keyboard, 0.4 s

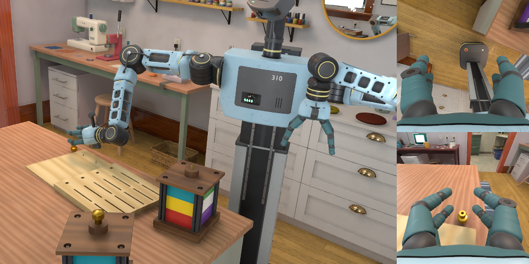R -429 639 1513, -82 24 51, 53 0 85, 36, tips 18 -26 131, 19 26 131, -19 26 131, -19 -26 131. L 346 435 1089, 0 100 0, -96 0 29, 112, tips 19 66 131, 19 -66 131, -19 -66 131, -19 66 131. Base. Camera 712, 3 36 93, 100 -8 0

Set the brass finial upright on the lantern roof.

R> a5 f21 w2
